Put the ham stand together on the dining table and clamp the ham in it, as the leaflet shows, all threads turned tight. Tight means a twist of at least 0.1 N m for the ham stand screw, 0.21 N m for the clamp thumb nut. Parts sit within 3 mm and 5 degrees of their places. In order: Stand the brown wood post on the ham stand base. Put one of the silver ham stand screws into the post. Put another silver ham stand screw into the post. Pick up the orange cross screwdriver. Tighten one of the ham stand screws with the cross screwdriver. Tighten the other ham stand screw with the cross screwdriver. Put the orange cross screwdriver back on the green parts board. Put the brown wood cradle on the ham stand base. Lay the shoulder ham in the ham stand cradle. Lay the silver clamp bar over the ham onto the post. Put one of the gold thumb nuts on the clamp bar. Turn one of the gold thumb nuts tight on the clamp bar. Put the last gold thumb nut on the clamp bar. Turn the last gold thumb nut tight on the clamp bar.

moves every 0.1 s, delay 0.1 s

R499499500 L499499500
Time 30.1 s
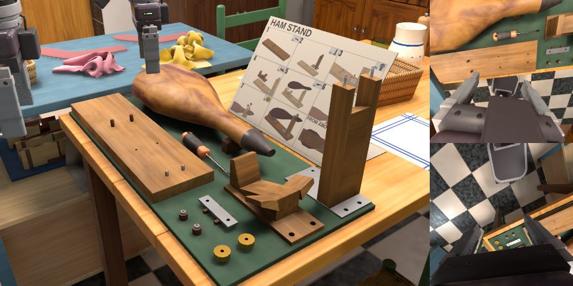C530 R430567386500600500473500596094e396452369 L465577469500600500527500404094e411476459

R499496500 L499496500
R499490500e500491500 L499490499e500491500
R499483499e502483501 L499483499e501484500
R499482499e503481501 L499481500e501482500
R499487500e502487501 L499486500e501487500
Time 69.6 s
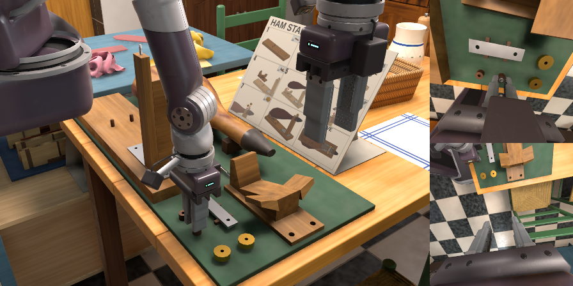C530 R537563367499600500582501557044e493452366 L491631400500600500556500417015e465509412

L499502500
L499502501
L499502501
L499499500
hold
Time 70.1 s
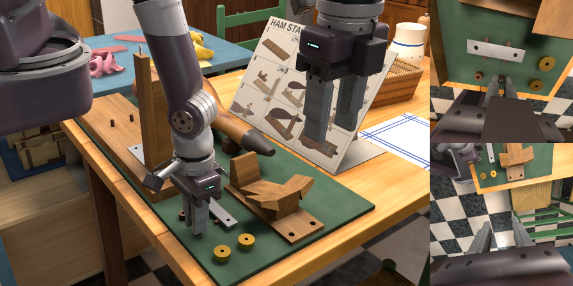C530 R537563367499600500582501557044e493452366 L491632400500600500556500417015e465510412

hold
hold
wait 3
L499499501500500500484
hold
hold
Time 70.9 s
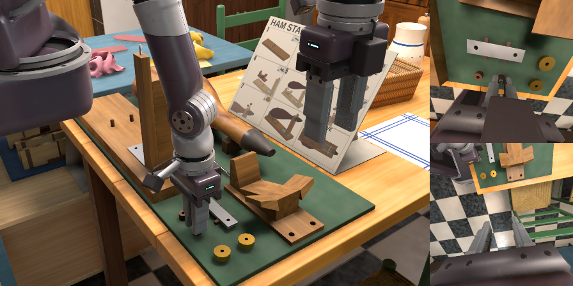C530 R537563367499600500582501557044e493452366 L491632400500600500556500417010e465510412

L498499500
hold
hold
hold
L499489501
L496479501
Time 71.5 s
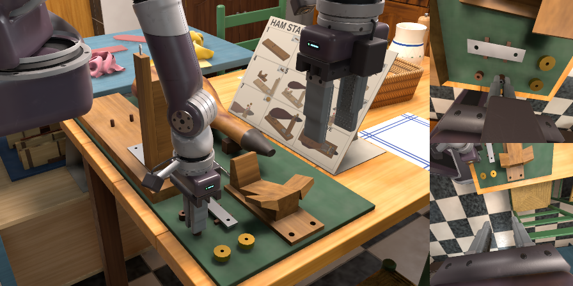C530 R537563367499600500582501557044e493452366 L491630400500600500556500417009e465508412

L484479505
L471484510
L459488515
L452490518
L450492521
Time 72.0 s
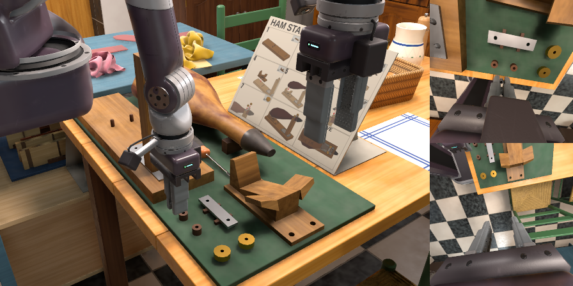C530 R537563367499600500582501557044e493452366 L475622406500600500556499417009e461496413

L451493524
L456495530
L461496536
L466498542
L468499544
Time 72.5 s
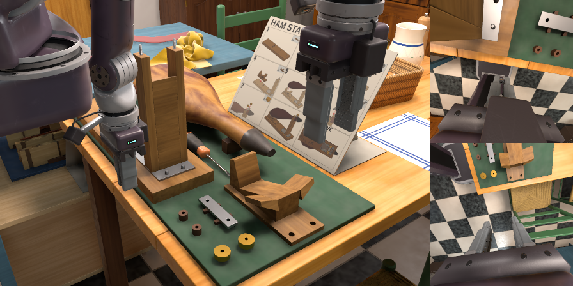C530 R537563367499600500582501557044e493452366 L452619423500600499556499417009e460492422

L469499545
L470499546
L472499546
L477499547
L496500546
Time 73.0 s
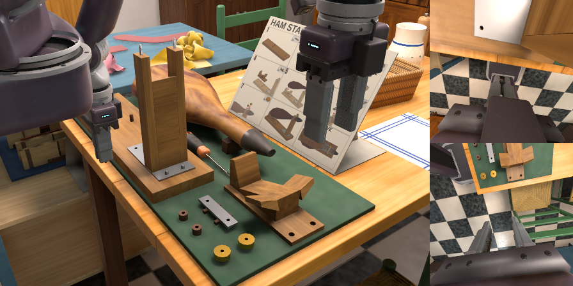C530 R537563367499600500582501557044e493452366 L437618448500600498556499417009e460495452

L517501542
L531501535
L536500528
L530501520
L519503512
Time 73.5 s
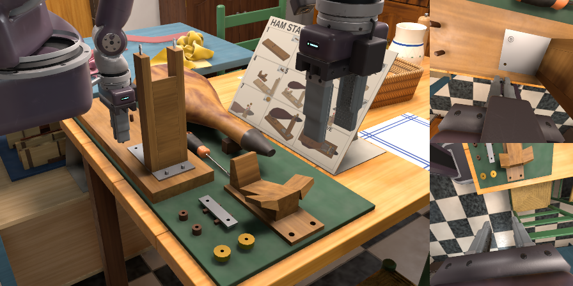C530 R537563367499600500582501557044e493452366 L450619464499600499556500417009e458492468

L509502506
hold
hold
L499500500
hold
L498501499
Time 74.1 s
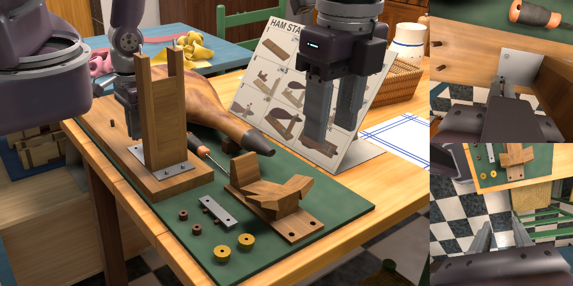C530 R537563367499600500582501557044e493452366 L454620466500600500556500417009e458493469

L497503498
L497504497
L498504497
L498504498
L498504499
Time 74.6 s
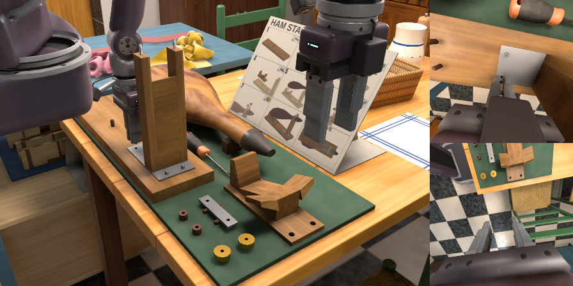C530 R537563367499600500582501557044e493452366 L453622465500600500556500417009e459495468

L498504499
L498504500
L499503500
L499503500
L499502500
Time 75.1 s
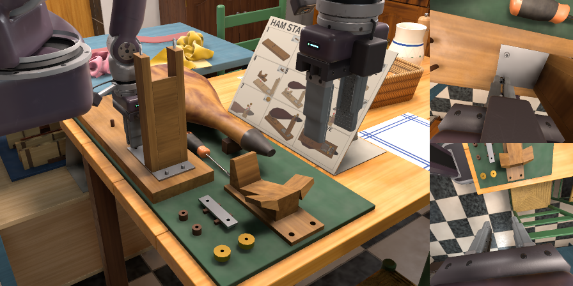C530 R537563367499600500582501557044e493452366 L452625465500600500556500417009e459498468

L499502500
L499502500
L499503500
L499499500
hold
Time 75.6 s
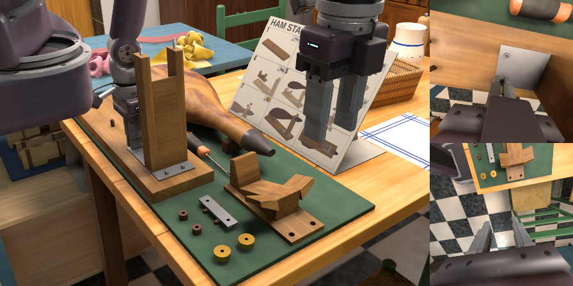C530 R537563367499600500582501557044e493452366 L453626465500600500556500417009e459498468

hold
hold
hold
hold
L499499500500500500510
L499499500500500500508
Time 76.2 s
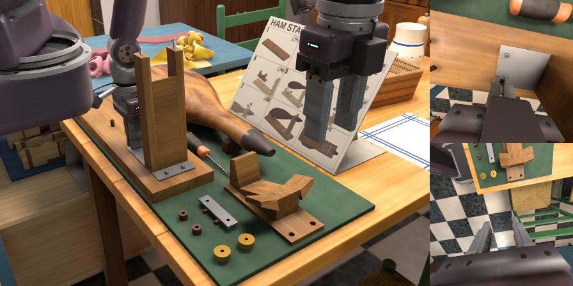C530 R537563367499600500582501557044e493452366 L453625465500600500556500417019e460498468

hold
hold
L499495500
L499485500
R497501505500500500486 L499474503500500499540
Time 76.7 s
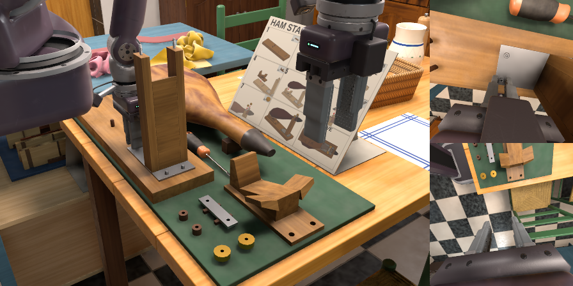C530 R537563367499600500582501557044e493452366 L453621465500600500556500417017e459495468

R494505517 L499466508500500500540
R491510530 L499460514500500500534
R488514542 L500456520
R486516549 L501454522
R485518551 L503452521
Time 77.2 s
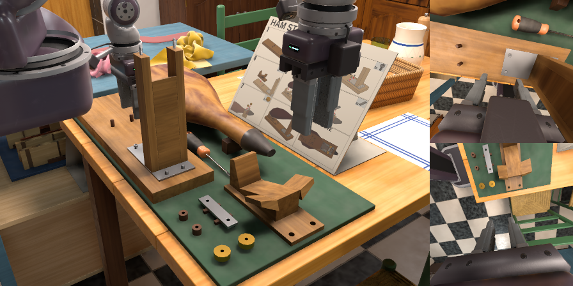C530 R532570387499600499582502557030e494455376 L454598474501600500556500417060e449473471

R485518550 L505451518
R485518550 L508451515
R485518550 L510450514
R486518550 L511451514
R486518550 L511452513
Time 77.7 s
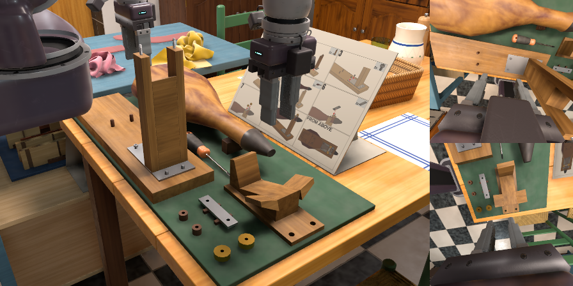C530 R525580412499600498582502557030e495463394 L458574481501600500556500417060e434452467

R485519551 L511454512
R484521548 L510459510
R482527544 L508468508
R480533539 L505479505
R478537534 L502490502
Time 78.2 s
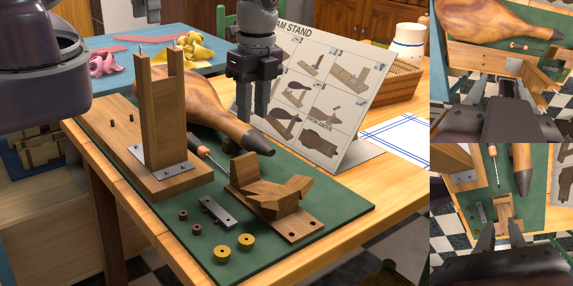C530 R516594436499600498582502557030e493476412 L463555486500600500556500417060e426443463

R477539531 L500496500
R477540529
R479540527
R483539522501500499500
R488535515
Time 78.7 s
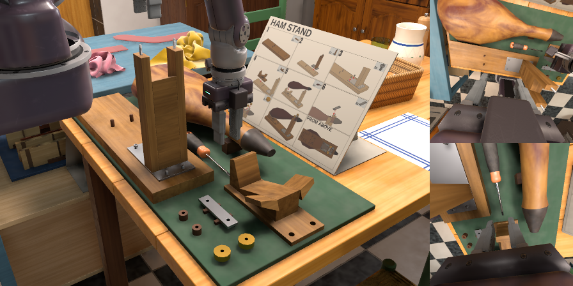C530 R504617452500600498582501557030e488496425 L463555487500600500556500417060e425443462

R493529509
R496520504
R498510501
hold
hold
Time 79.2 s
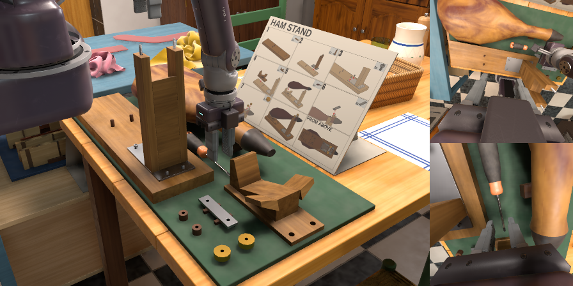C530 R502625454500600499582501557030e487505428 L463555487500600500556500417060e425443462

hold
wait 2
R501499499 L501499498
R501499498
hold
hold
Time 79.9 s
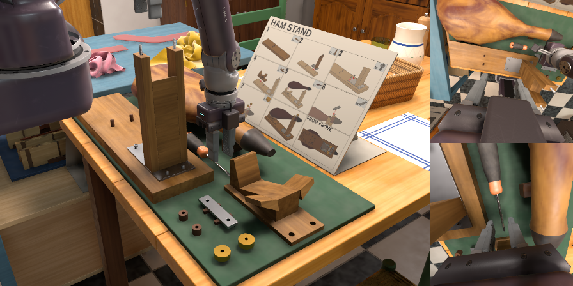C530 R503625454500600499582501557030e487505428 L464555486500600500556500417060e425443462

hold
R500506498500500500490
R500512497500501500500
R500513498
R500512499
R500511499
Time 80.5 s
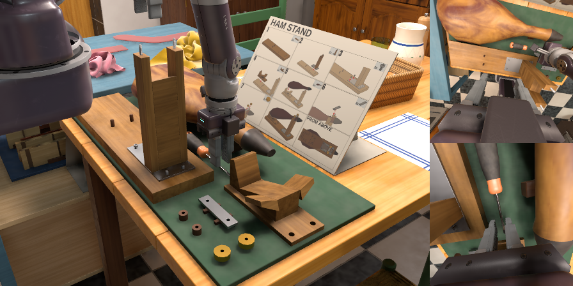C530 R503630454500600499583501556020e488511428 L464555486500600500556500417060e425443462

R500510498
R500505499
hold
R499499499
R499500499500500500480
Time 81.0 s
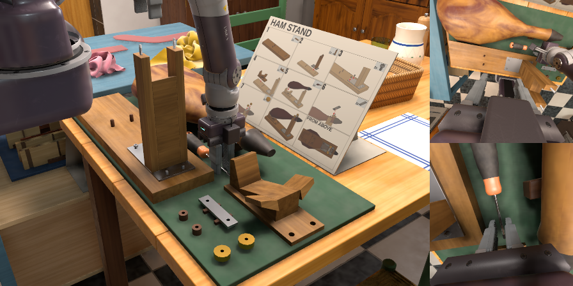C530 R503633453500600499583501556020e488513428 L464555486500600500556500417060e425443462

hold
hold
hold
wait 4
R500486498
R501473497
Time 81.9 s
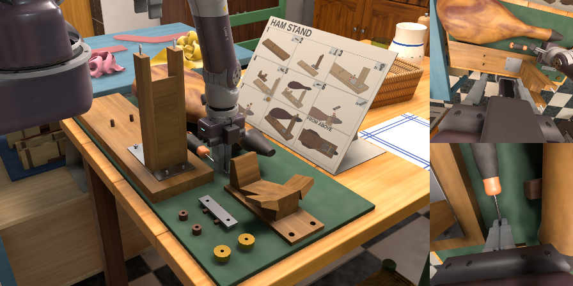C530 R503631453500600499583501556005e488511428 L464555487500600500556500417060e425443462

R502465498501500500500
R502463497501500501500 L500499497
R506460494502500502500 L505495493498501496500
R511459491505500504500 L510491488495502491500
R516458487508500506500 L513488483492503488500
